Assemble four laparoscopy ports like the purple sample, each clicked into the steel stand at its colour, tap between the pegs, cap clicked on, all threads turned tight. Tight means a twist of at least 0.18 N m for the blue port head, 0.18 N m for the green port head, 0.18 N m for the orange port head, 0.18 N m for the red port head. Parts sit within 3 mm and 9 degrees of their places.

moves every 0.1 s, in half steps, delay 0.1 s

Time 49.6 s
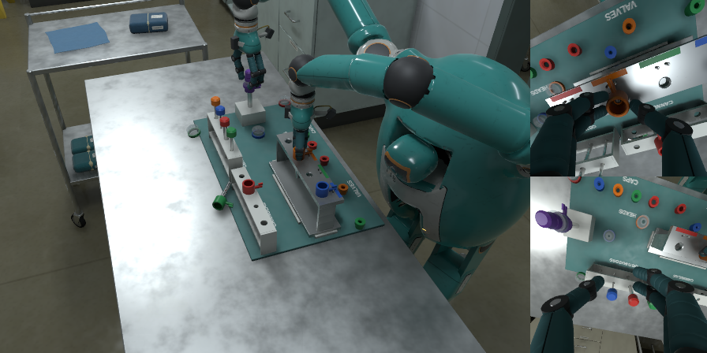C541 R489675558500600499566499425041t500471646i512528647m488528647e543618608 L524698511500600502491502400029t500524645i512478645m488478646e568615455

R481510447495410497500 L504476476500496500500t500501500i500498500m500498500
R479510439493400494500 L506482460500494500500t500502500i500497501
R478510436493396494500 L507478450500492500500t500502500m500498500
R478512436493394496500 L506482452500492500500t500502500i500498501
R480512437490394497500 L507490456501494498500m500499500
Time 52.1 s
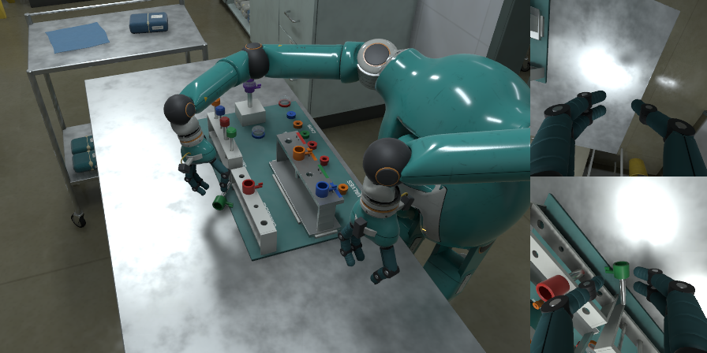C541 R468718494528596492408530527041t500471646i512529647m488528646e494663560 L547673390500600500557500418034t500526645i512475646m488475646e620602384

hold
hold
hold
hold
L500500500
hold
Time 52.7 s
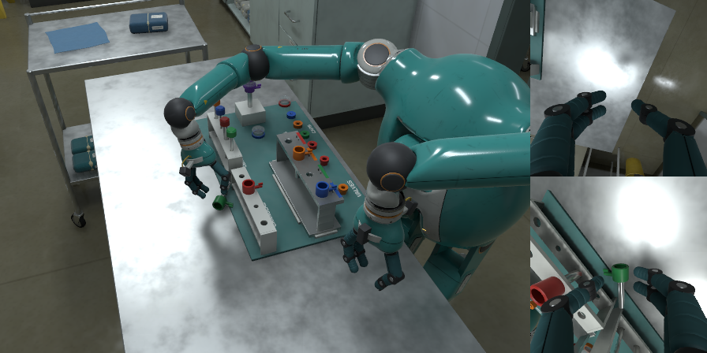C541 R468718494528596492408529527041t500471646i512529647m488528646e494662560 L547673390500600500557500418034t500526645i512475646m488475646e620601384

hold
R503514505500502500500
R506530508499504502500
R507534506
R506530502
R509528498502502501500
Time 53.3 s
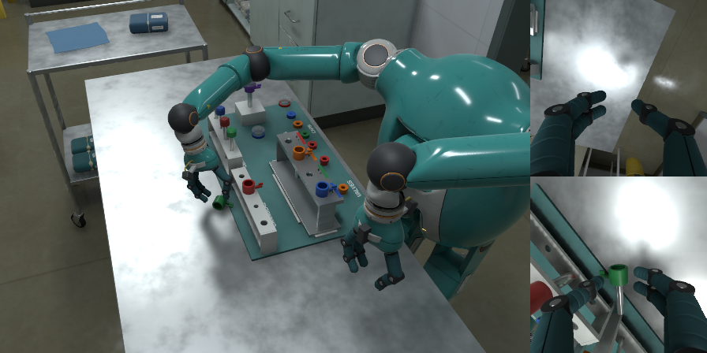C541 R469725495527596491408528528041t500471646i512529647m488528646e495665562 L547673390500600500557500418034t500526645i512475646m488475646e620601384

R509526498502504501500t500505499i500495499m500496500
R504516499500502500500t500506499i500494499m500490500
R500506500498496499500t500506500i500494500
Rt500504500i500495500m500495500
R501498498t500499500i500495500m500501500
